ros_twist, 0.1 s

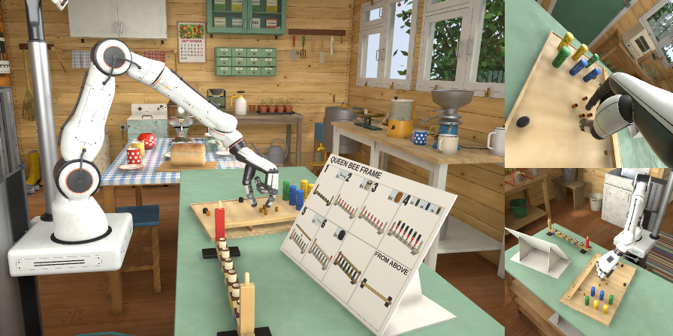R 628 109 45, -4 -17 -98, 98 -21 0, 12, tips 22 44 176, 22 91 178, 9 62 106, -14 57 94, -30 55 85. Base. Camera 386 -1229 486, 15 96 -23, 99 -15 1

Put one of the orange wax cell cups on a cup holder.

twist: {linear: {x: 0.002, y: -0.004, z: -0.042}, angular: {x: 0.00, y: 0.00, z: 0.00}}
gripper: {position: 0.006}
thumb: {thumb_x: 0.000, thumb_y: 0.000, thumb_z: 0.000}
index: {index_x: 0.000, index_y: 0.000, index_z: 0.000}
middle: {middle_x: 0.000, middle_y: 0.000, middle_z: 0.000}
ring: {ring_x: 0.000, ring_y: 0.000, ring_z: 0.000}
little: {little_x: 0.000, little_y: 0.000, little_z: 0.000}
cmd_vel: {linear: {x: 0.000, y: 0.000}, angular: {z: 0.00}}
